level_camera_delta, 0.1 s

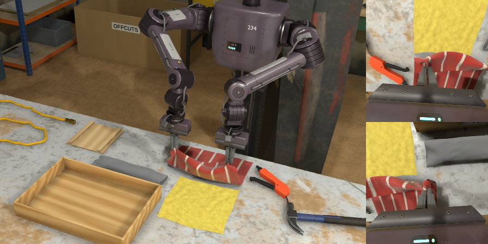R 2 998 1434, 0 100 -1, -93 0 36, 2. L 206 996 1355, 0 100 -1, -93 0 37, 3. Base. Camera 1114, 2 53 85, 100 -3 0

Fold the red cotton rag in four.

R510497526501500500502 L512495526501500500502 B500500500
